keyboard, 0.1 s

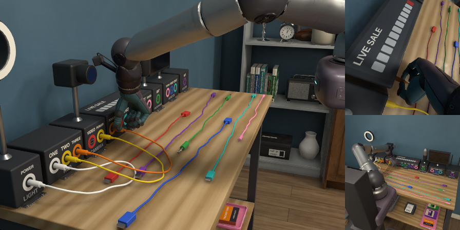R -142 365 928, -32 91 -24, 44 37 82, 0, tips 17 34 107, 19 54 109, 7 45 63, -10 44 55, -22 42 50. Base. Camera 1196, 0 32 95, 100 0 0

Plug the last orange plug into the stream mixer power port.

> a2 x1
